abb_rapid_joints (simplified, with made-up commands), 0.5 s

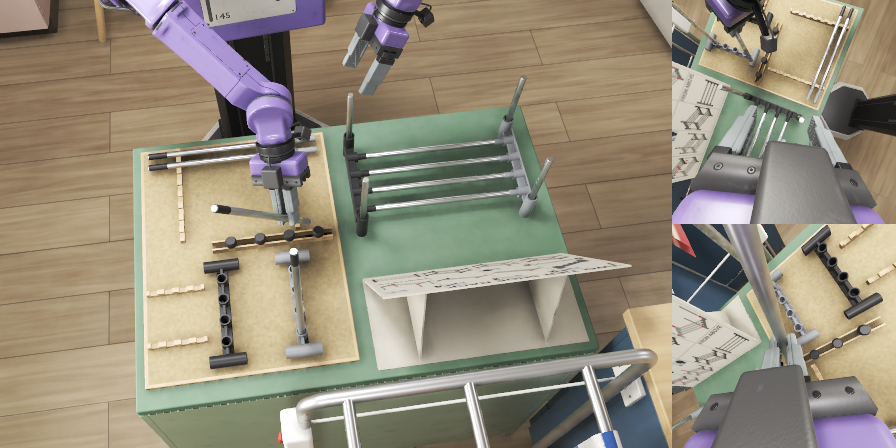R joints 139 -1 37 87 -52 -47 111, 625 -20 182, 57 0 -82, -41 -86 -29, 11. L joints 130 67 81 119 -30 -92 -4, 427 163 304, 21 -46 -86, -98 -12 -17, 74. Torso joints 675. Base. Camera 1274 -91 1357, -46 12 -88, 23 97 1
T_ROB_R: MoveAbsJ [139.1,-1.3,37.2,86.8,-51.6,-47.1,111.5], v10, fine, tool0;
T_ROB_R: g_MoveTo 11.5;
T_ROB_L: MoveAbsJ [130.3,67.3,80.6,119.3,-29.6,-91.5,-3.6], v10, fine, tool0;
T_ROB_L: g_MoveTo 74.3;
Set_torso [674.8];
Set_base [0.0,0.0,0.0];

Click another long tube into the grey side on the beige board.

T_ROB_R: MoveAbsJ [126.9,-12.1,23.8,71.3,-88.6,-32.9,111.6], v300, fine, tool0;
T_ROB_R: g_MoveTo 0.5;
T_ROB_L: MoveAbsJ [130.3,67.3,80.7,119.4,-29.6,-91.4,-3.6], v10, fine, tool0;
Set_base [0.2,0.0,0.0];
